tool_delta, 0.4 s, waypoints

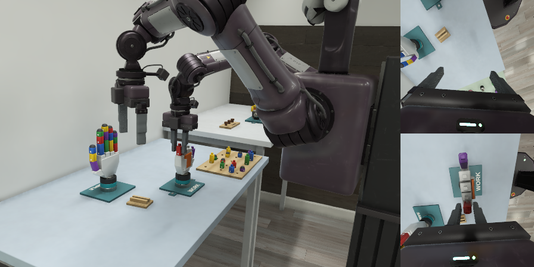R -57 312 1028, 0 100 0, 91 0 -42, 27. L -160 196 759, 0 100 0, 54 0 -84, 110. Base. Camera 466, 1 24 97, 100 -5 0

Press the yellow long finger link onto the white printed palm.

R526500466500500500500 L500500500500500500500 B500500500
